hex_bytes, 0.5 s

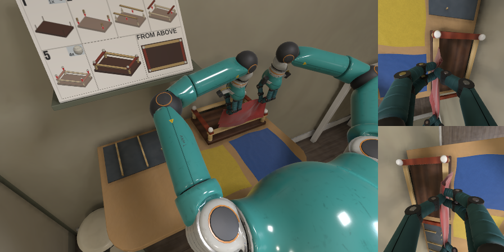R 309 508 704, -9 97 24, 39 26 -88, 0, tips 0 0 143, 12 11 145, -12 10 145. L 153 507 638, -9 97 24, -39 -26 88, 0, tips 0 -5 143, 12 -17 146, -12 -15 146. Base. Camera 719, -2 69 72, 100 3 0

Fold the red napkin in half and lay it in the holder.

8087237E08977F9805FFF8008008008008008008008008008028D37E07607FE802FFF800800800800800800800800800800800800
